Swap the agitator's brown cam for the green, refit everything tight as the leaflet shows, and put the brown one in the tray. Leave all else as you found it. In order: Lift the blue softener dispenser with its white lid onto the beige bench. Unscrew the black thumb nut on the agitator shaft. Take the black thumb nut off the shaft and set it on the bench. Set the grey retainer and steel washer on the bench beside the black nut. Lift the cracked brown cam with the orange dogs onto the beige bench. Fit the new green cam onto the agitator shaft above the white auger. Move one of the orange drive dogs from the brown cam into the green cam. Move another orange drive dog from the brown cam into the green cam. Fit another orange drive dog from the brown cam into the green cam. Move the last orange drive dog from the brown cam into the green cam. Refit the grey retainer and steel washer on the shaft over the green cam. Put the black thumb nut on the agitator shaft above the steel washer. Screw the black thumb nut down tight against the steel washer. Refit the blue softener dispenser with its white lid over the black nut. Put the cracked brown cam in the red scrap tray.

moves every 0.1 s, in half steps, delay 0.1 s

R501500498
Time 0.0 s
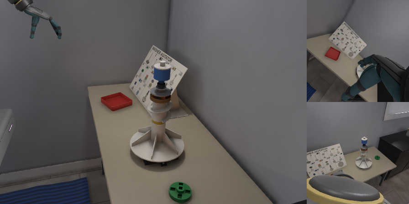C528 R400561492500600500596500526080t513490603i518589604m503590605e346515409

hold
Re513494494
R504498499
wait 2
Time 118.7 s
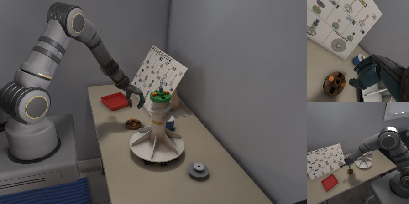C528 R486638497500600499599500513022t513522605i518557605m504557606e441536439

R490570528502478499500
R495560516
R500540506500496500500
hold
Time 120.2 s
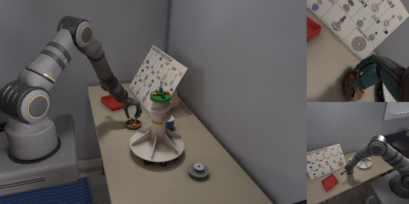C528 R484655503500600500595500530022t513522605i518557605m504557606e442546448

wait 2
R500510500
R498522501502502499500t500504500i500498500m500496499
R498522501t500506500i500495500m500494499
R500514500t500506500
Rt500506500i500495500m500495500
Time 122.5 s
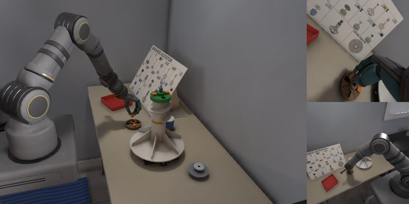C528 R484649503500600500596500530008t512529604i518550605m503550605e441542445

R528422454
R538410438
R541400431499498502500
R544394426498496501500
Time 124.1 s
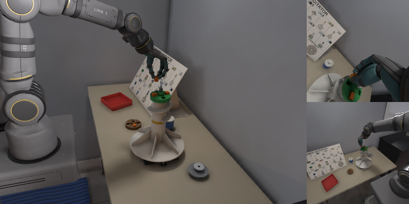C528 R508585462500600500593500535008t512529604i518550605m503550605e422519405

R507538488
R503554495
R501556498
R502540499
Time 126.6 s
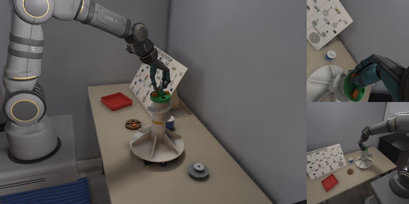C528 R510595459496599487591509539008t512529604i518550605m503550605e429520408

hold
R501502496
hold
hold
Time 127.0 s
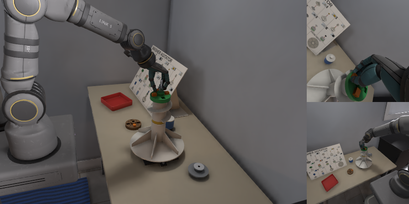C528 R510596458500600498592500540008t512529604i518550605m503550605e426520406

hold
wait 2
R501500502
R501502502
hold
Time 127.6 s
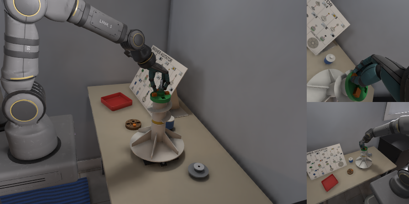C528 R510596458500600498592500540008t512529604i518550605m503550605e426520406

hold
hold
hold
hold
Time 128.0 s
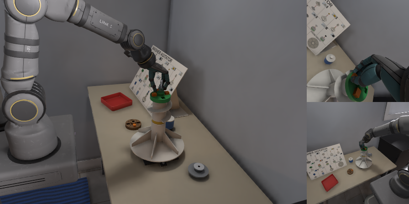C528 R510596459500600498592500540008t512529604i518550605m503550605e427520406

hold
hold
hold
hold
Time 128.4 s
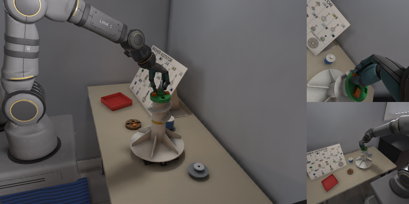C528 R510596459500600498592500540008t512529604i518550605m503550605e427520406

hold
hold
hold
R501500498t501507498i499495498m501497499
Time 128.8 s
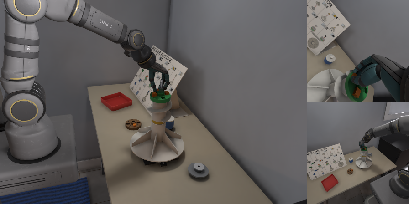C528 R510596459500600498592500540008t512529604i518550605m503550605e427520406

R501498498t500501500i500499500m500499500
Rt500499500i500501500m500501500
R502498499t500499500i500501500m500502500
R502496499t500498500i500502500m500502500
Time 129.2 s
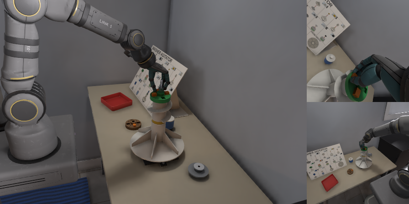C528 R510596458500600498592500540011t512527605i518551605m503551605e426520406

R502492499t500498500i500503500m500503500
R500470500502500499500t500495500i500505500m500504500
R500448500
R495444506502500501500t501497500
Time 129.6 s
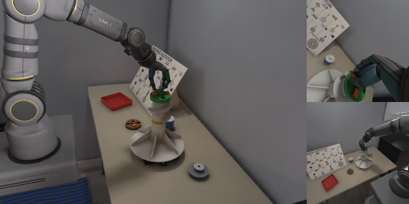C528 R510594459501600499592500540018t512524605i518555605m503555605e426519406

R491462513502500501500m500501500
R483502526502502501500
R478542536
R470578545500504500500
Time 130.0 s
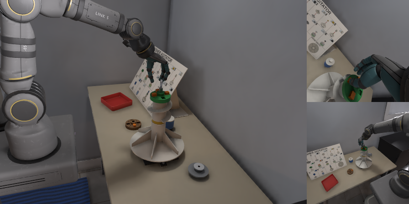C528 R508589461500600500592500539022t513522605i518557605m503557605e423519405

R464600553500506500500
R459614559500506500500
R459618559500506500500
R461618558
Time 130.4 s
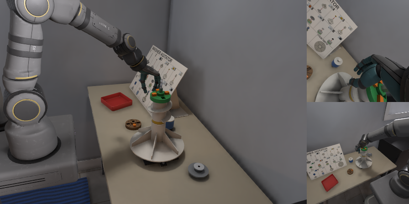C528 R502606470500600499593500537022t513522605i518557605m503557605e429520409

R461618556502506501500
R461618558502506501500
R461618558502506499500
R463616555500506500500
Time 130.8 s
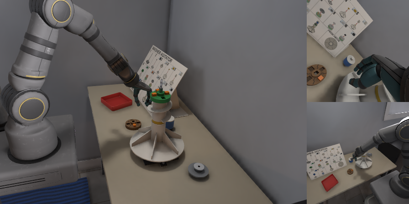C528 R495626480499600500594501534022t513522605i518557605m503557605e437525420

R464612553502506499500
R468600545502506499500
R474584537
R484570524
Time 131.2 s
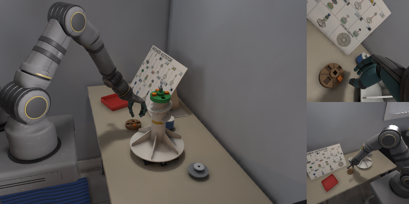C528 R489645489500600500595500531022t513522605i518557605m503557605e441534436

R491558513
R497540505
hold
hold
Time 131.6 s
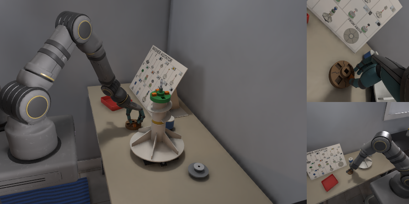C528 R487655492500600500595500530022t513522605i518557605m503557605e443541443

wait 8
R501498498
hold
hold
R499510498500502500500
R499522498t500504500i500497500m500498500
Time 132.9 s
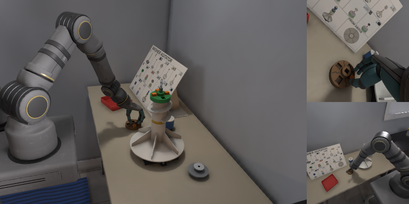C528 R487655492500600500595500530022t513522605i518557605m503557605e443542443

R499522498t500506500i500495500m500495500
R500514500500502500500
Rt500505500i500495500m500495500
Rt500505500i500495500m500495500
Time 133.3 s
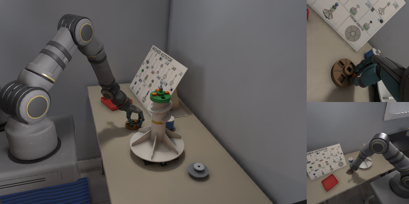C528 R487658492500600500596500529013t513527605i518553605m503553605e444544445

Rt500502500i500495500m500495500
Rt501504498i499498499m500499499
Rt501509497i499496498m500499499
Rt502514495i499494497m500497498
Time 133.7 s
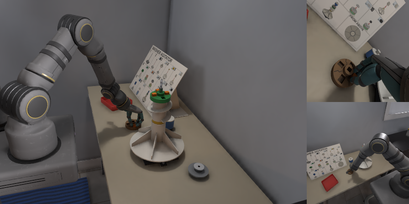C528 R487658492500600500596500529010t512527605i518550606m503550606e444544445

Ri500493497
hold
Rt501512496
Rm501496498
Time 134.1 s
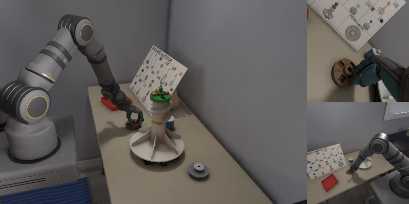C528 R487658492500600500596500529008t513529604i518550605m503551605e444544445

R501490498
R501472498
R502456499
R502446499
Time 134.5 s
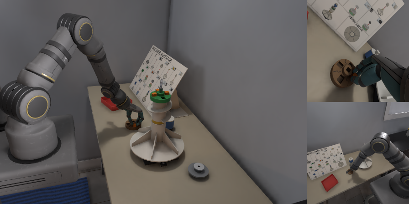C528 R487657492500600500596500529008t512529604i518550605m504551605e444543444

R499444498
R499442498
R499434498
R502420499500498500500
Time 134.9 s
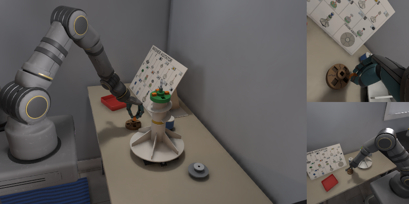C528 R487646492500600500596500529008t512529604i518550605m504551605e442537440

R501402498
R501382498
R501370498500498500500
R501364498
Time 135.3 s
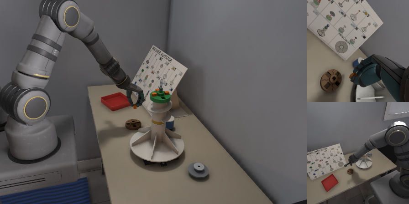C528 R487629492500600500596500529008t512529604i518550605m504551605e438530431

R500362500498496501500
R500362500
R499364498499496502500
R501364498501496502500
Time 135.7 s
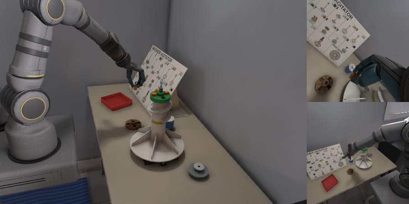C528 R487608492500600500595500531008t512529604i518550605m504551605e432523420

R506364492
R513366481500496500500
R524376461
R538390438
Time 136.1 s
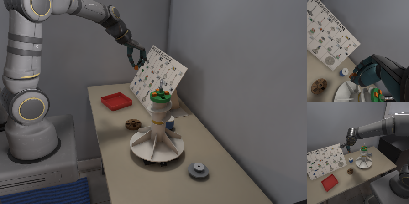C528 R488585491500600500595500533008t512529604i518550605m504551605e426520413

R550412418500498500500
R560436402500496500500
R567462391
R571482384
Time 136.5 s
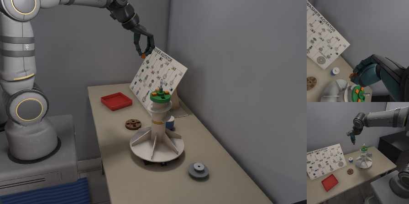C528 R495569479500600500594500534008t512529604i518550605m504551605e421519406

R572494381498498501500
R572500381
R568514393498498501500
R556534411500498500500
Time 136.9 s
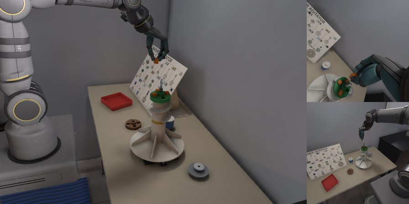C528 R508567457500600500593500536008t512529604i518550605m504551605e419519403

R539562438
R522586464499498498500
R510594484500498500500
R503586495500498500500
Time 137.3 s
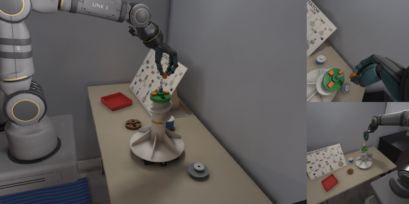C528 R515578447500600500593500537008t512529604i518550605m504551605e421519402

R501572498
R500562500
R500548500
R500528500
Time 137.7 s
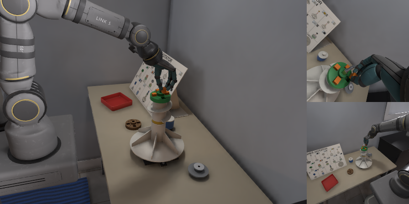C528 R515590446500600500593500537008t512529604i518550605m504551605e423519403

hold
hold
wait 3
Rt502512497i499493498m500495498
hold
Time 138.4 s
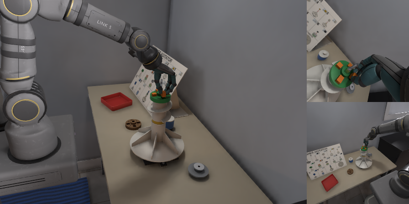C528 R515593446500600500593500537008t512529604i518550605m504551605e424519404

hold
hold
hold
R503502497502498508500
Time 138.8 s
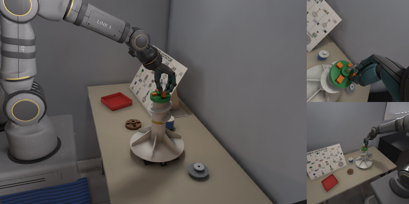C528 R515592446500600500593500537008t513530605i518551605m504550605e424519404

R507506496508496520500
R510508497512494526500
R506510500
R504508499
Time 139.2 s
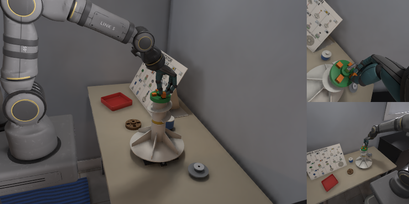C528 R515593446491600503592507539008t513530605i518551605m504550605e427520405

hold
R503502497
hold
R504502499499500496500
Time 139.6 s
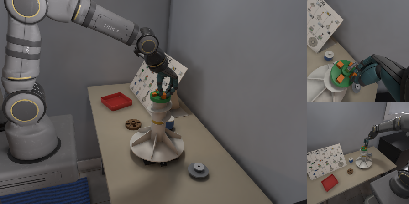C528 R515594446488599505591509540008t513529605i518551605m504550605e429520405

R500506500495500491500
R496508501493500485500
R494510502492500480500t500512496
R494510502492500480500
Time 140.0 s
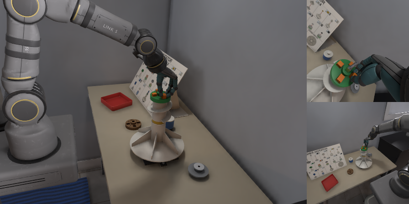C528 R516595446490599504591507540008t513529605i518550605m504550605e428520405

hold
hold
hold
hold
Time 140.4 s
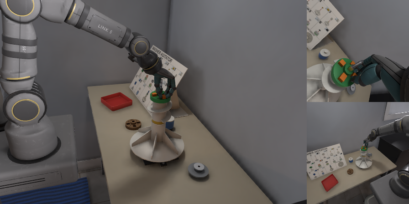C528 R515596446501600500592499540008t513529605i518550605m504550605e426519404

Rt500509497i500494498m500496498
R500500500t500504499i500498499m500499499
R500498500t500499500i500501500m500501500
Rt500499500i500501500m500501500
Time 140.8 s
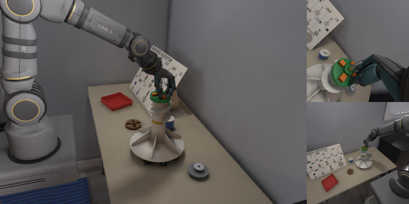C528 R515596446501600500592500540009t513529605i518551605m504551605e425519404

R502496499t500498500i500502500m500502500
R502494499t500498500i500502500m500502500
R502484499t500494500i500505500m500505500
R502470499m500504500
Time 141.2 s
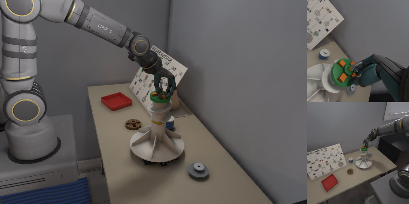C528 R515596446501600500592500540014t513526605i518553605m504553605e425519404

R501448498
R501432498i500501500
R499428498
R500434500
